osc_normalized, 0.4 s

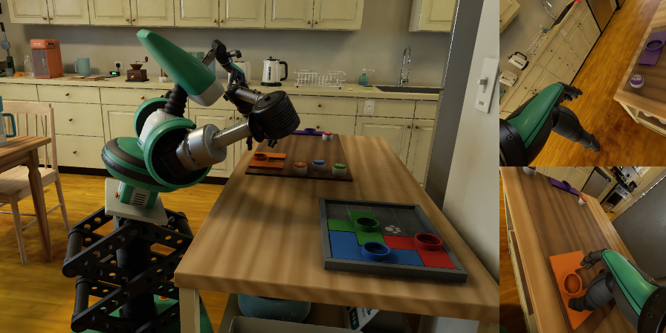R 432 -10 930, 1 0 -100, 98 20 1, 73, tips 15 3 125, 23 90 126, 6 91 126, -10 40 66, -21 39 59. L 510 510 1057, 0 0 -100, -87 -49 0, 96, tips 15 12 123, 21 -106 124, 4 -106 125, -12 -107 122, -28 -104 102. Base. Camera -57 -1222 1284, 33 89 -32, 94 -34 2

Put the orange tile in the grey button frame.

[0.008, -0.008, -0.170, 0.000, 0.000, 0.000, -0.51, 0.000, 0.000, 0.000, 0.000, 0.000, 0.000, 0.000, 0.000, 0.000, 0.000, 0.000, 0.000, 0.000, 0.000, 0.000, 0.000, 0.000, 0.000, 0.000, 0.000, 0.000, -1.00, 0.000, 0.000, 0.000, 0.000, 0.000, 0.000, 0.000, 0.000, 0.000, 0.000, 0.000, 0.000, 0.000, 0.000, 0.000, 0.000, 0.000, 0.000]
